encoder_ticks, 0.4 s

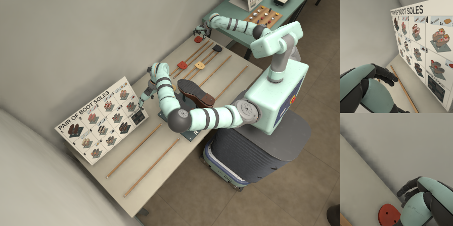R joints 68 53 -43 75 73 -74 51, 695 -274 64, -1 0 -100, 100 5 -1, 42, tips 13 2 101, 13 77 101, 5 36 62. L joints 122 88 -106 106 125 -127 173, 509 421 215, 3 0 -100, 0 -100 0, 67, tips 13 0 105, 17 -79 105, 4 -79 106. Torso joints 158. Base. Camera 36 762 1158, 32 -35 -88, -74 -67 -1
2824,2648,1556,2898,2884,1207,2633,42,13,2,101,13,77,101,5,36,62,3438,3046,842,3255,3465,609,4012,67,13,0,105,17,-79,105,4,-79,106,158,0,0,2048

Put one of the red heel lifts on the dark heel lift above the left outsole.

2825,2629,1565,2786,2882,1273,2527,39,13,4,99,13,74,100,6,36,62,3439,3046,842,3256,3465,608,4013,67,13,0,105,17,-80,105,4,-79,106,158,0,0,2048
